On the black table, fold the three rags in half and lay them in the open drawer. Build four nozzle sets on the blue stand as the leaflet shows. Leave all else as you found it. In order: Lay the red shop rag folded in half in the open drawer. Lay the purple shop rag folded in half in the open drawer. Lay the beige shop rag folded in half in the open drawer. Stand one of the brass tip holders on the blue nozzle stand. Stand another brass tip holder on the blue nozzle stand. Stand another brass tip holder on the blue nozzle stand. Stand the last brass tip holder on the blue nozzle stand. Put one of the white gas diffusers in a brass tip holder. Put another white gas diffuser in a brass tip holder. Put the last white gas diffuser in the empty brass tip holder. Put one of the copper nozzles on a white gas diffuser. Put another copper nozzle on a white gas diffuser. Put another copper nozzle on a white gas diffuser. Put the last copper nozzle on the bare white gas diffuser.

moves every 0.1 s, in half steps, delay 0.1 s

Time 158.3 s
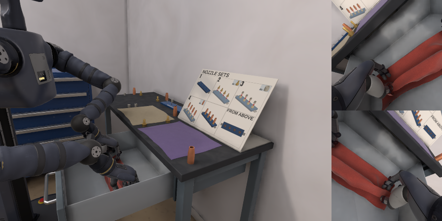C517 R466620388500600500586500551036t515521624i524571626m507572625r490541563l478540556e398547315 L441620437501600500414501450036t515479625i524428626m506428625r490460564l478461556e430547499

R495500497i500503499l500500502 L495498495m500498500e490518503
R495500497r500500502 L495500497r500500501e490518503
R495498497i500499500r500500502 L495500497l500500502
R495500497l501500501 L493500498
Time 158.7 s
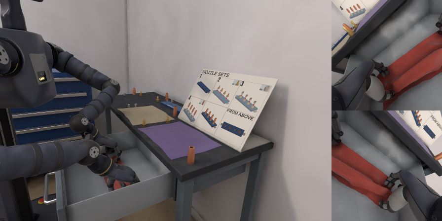C517 R465620387500600500586500551045t515517624i524577625m507576625r490541565l478540558e397546315 L440620436501600500414501450045t515483624i523424625m506424625r490460566l478461558e428550500

R495500497 L495500497
R495500497l500499501 L495500497
R495498497l500499501 L495500497l501500500
R495500497 L495500497
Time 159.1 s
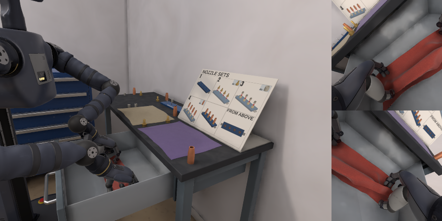C517 R464620386500600500586500551044t515517624i524576625m507577625r490540566l478540559e396546314 L438620436501600500414501450044t515483624i523424625m506424625r490460566l478461559e428550499

R495500497 L495500497
R495500497 L495500497e492514500
hold
L498500501
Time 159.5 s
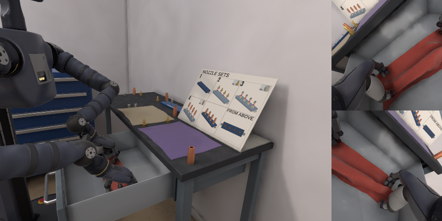C517 R463620386500600500586500551044t515517624i524576625m507577625r490540566l478539560e396545314 L437620435501600500414501450044t515483624i523424625m506424625r490460566l479461559e427552499

hold
hold
R500496500t500498500i500503500m500503500 L500496500t500502500i500497500m500497500
R500490500 L500490500
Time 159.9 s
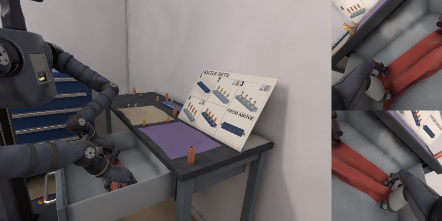C517 R463620386500600500586500551045t515517624i524576625m507577625r490540566l478539560e396545314 L437620435501600500414501450045t515483624i523423625m506423625r490460566l479461559e427552499

R500482500t500498500 L500482500t500502500
R500474500 L500476500
R500468500t500499500 L500468500
R498462501 L500462500
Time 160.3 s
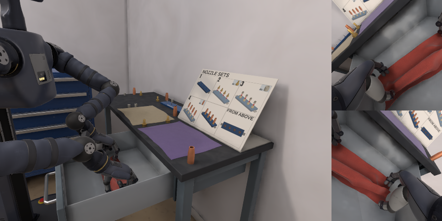C517 R463615386500600500586500551049t515515624i524579625m507579625r490540566l478539560e396542312 L437615435501600500414501450049t515485624i523421625m506421625r490460566l479461559e428550500

R501456502 L501456502
R503450503 L501452504
R506444509 L502444506e514472507
R509436510 L504436509e519462508
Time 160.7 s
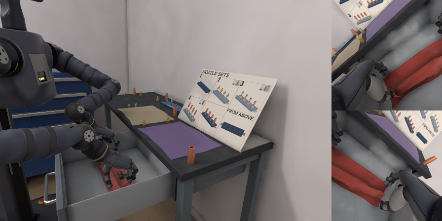C517 R464605387500600500586500551050t515514624i524579625m507579625r490540566l478539560e397538311 L438605435501600500414501450049t515485624i523421625m506421625r490460566l479461559e430546501

R513428511 L505428511e525444508
R514424513 L505424511e528426505
R511434512 L504434509e525426502
R508452508 L502452508e519438501
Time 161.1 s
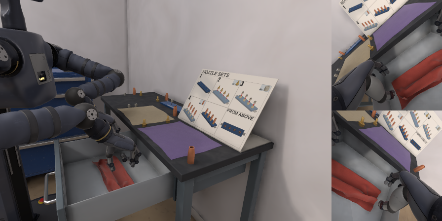C517 R467590389500600500586500551050t515514624i524579625m507579625r490540566l478539560e400534310 L439590438501600500414501450049t515485624i523421625m506421625r490460566l479461559e435532502

R503474505 L501474504501500502500e510464499
hold
hold
R500500500 L500500500
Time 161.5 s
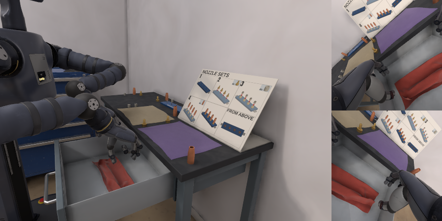C517 R467586390500600500586500551050t515514624i524579625m507579625r490540566l478539560e401534311 L439586438500600500414500450049t515485624i523421625m506421625r490460566l479461559e437528502

R500502500t500504500i500496500m500496500 L500502500t500495500i500504500m500504500
R502512501t500512500i500488500m500488500 L501512502t500488500i500512500m500512500e501498502
R505524503t500512500m500488500 L502524506t500488500m500512500e502490499
R507538504t500512500i500489500m500488500 L503536510t500489500i500512500m500512500e502490501
R507546504t500505500i500496501m500499500 L505546511t500491500i500505500m500505500e499504504
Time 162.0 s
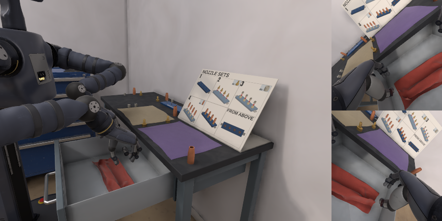C517 R468590390500600500586500551028t515525625i524568625m507568625r490540566l478539560e401536312 L439590439500600500414500450028t515474624i523432625m506432625r490460566l479461559e437527502

R507550504t500505499i500498500m500497499r500500499l501500499 L505548513t500498500i500505500m500505500e495516505
R507548504t500502500i500497500m500496500r501500500l501500500 L503548512t500497500i500504500m500504500e493522506
R507544504t500504500i500496500 L503546510t500500499i500501500m500501500
R507542504t500501500i500498500m500499500r500500501 L504542509t501493498i500504499m500504498r500500499l500500499e490530509
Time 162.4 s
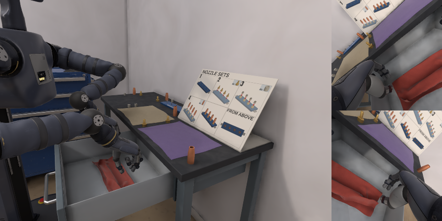C517 R470600391500600500586500551018t515530624i524564625m507563625r490540566l479539559e401542314 L440600441500600500414500450016t515469624i523438625m506438625r490460566l479461559e436531503

R505540503t501508498i499496499m499497499r499500499l500500499 L503540510t500499500i500501500m500501500r499500500l500501500
R503538503t500500499i500499500m500499500r499500500l500500501 L502538508t500493499i500505499m500505499r500500499l500500499
R502534501t500506498i499496499m500496499r500500499l500500499 L501534504t501488497i499507498m500506498r500500497l500500497
R502532501t501511497i499494498m500494498r500500497l500500498 L501532502t500501500i500501500m500500499r500500501l500500501
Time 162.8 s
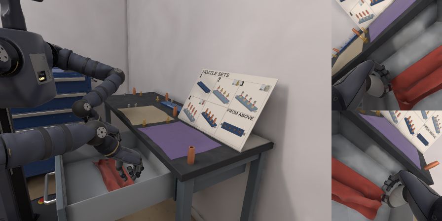C517 R471609391500600500586500551011t516535623i523561625m506561625r490540566l479539559e401546316 L441609443500600500414500450008t515464623i523441625m506442625r490460565l479461559e434536505

R502530499t501516495i499492497m499492497l501500497 L501530502t499506502i500496501m500496501
R500528500t501512496r500500497 L501526502r500500502l500500502
R499524502t499489503i501506502m500505502r500500502l500500502 L500524500
R498524501t499487504r500500502l500500502 L498524499
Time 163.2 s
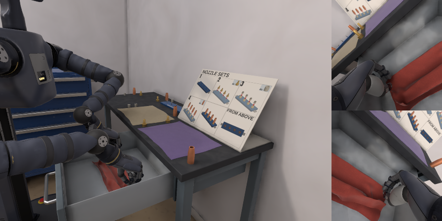C517 R471615392500600500586500551000t516546620i523555623m506554622r490540563l479539557e401549318 L441615443500600500414500450012t515467624i523439625m506439625r490460566l478461560e433539504

R500522500i501505502 L500522500
R500518500r500500502l500500501 L501520502e498504494
R500514500 L500514500
R500510500r500500501 L500508500
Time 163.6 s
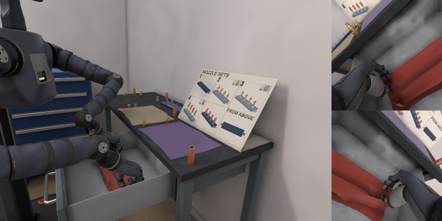C517 R471619392500600500586500551012t515533624i524561626m506560625r490540566l479539559e401551319 L441619443500600500414500450013t515467624i523439625m506439625r490460566l478461559e432541503

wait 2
L500500500
hold
Rt500496500i500504500m501506501 Lt500504500i500496500m500496500
R498502499t500487500i500513500m501516500 L498502499t500512500i500488500m500488500
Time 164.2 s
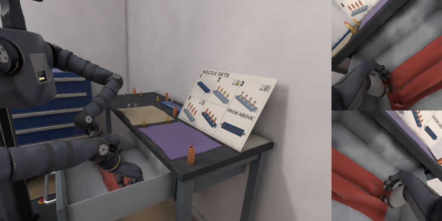C517 R471620392500600500586500551013t515533624i524561626m506560625r490540566l479539559e401551319 L441620443500600500414500450014t515468624i523439625m506439625r490460566l478461559e432541503

R495502497t500479500i500521500m501527499 L495502497t500520500i500480500m500480500
R495502497t500471500i500525500m500534498 L493502498t500525500i500475500m500476500
R495500497t500467499i500526500m499537496 L495500497t500527500i500474500m500473500
R495500497t500473498i500521500m499523499 L495500497t501523499i500480500m500477500
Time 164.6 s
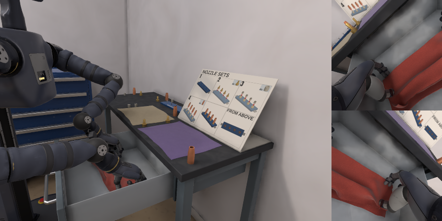C517 R470620391500600500586500551065t515508625i524585626m507592624r490540566l479539559e400551318 L440620443500600500414500450059t515490625i523415626m506416625r490460566l478461559e432542503

R495500497t500486498m499507501 L495500495i500489500
R493500498t500498500i500505499m500496503 L493500496t500507499i500494500
R493498498 L493500498
R495500495 L493500498
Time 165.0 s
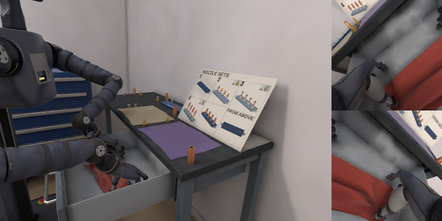C517 R469620390500600500586500551096t515489623i524601626m506605625r490540566l479539559e399550318 L439620442500600500414500450096t515509624i523398625m506397625r490460566l478461559e431543502

R495500495i500503499m500499500 L495500497
R495500495 L495500495
R493500498 L495500495
R493500498 L495500497
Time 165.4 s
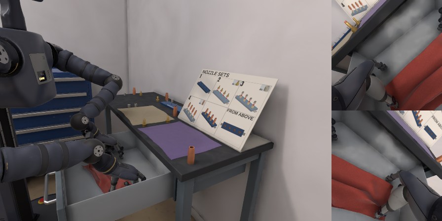C517 R468620389500600500586500551096t515491624i524600626m506603625r490540566l479539559e398549317 L438621441500600500413500450096t515509624i523397625m506397625r490460566l478461559e431543501

R495500497 L495500497
R495500497 L493500498
R493500498 L493500498
R493498498 L495500497
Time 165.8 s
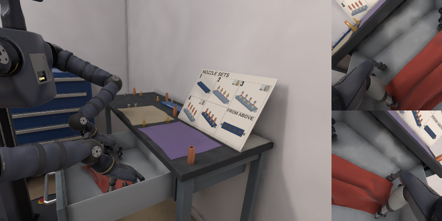C517 R466621389500600500586500551096t515491624i524600626m506603625r490540566l479539559e397548316 L436621441500600500414500450096t515509624i523397625m506397625r490460566l478461559e431544500

R495498497 L495498497
R495500497 L495498497
R495500495 L493500498
R495500495 L493500496
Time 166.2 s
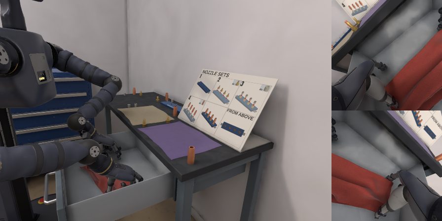C517 R465620388500600500586500551096t515491624i524600626m506603625r490540566l479539559e397548315 L435620440500600500414500450096t515509624i523397625m506397625r490460566l478461559e431544500

R495500497 L495500495e496512499
R495500497 L495500497e491518504
R495500497 L493500498e491518504
R493500498 L495500497e494512502
